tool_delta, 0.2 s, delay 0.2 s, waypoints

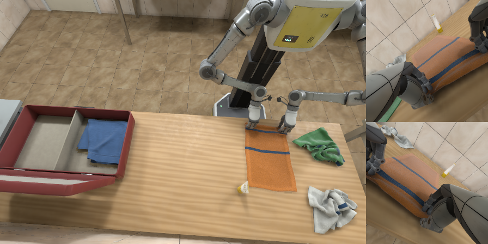R 466 1097 545, -1 100 -7, -14 -7 -99, 16, tips 16 34 134, 24 66 135, 6 66 135, -11 65 132. L 658 1097 516, -1 100 -8, 13 8 99, 10, tips 16 -37 135, 25 -63 136, 7 -63 135, -11 -63 132. Base. Camera 1117, 1 89 45, 100 -1 0

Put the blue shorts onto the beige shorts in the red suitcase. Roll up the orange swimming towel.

R501506502500500499484t501506500i500492500m500494501r500490500 L499497503499500500490t501492500i499511500m500508500r500509500 B500500500
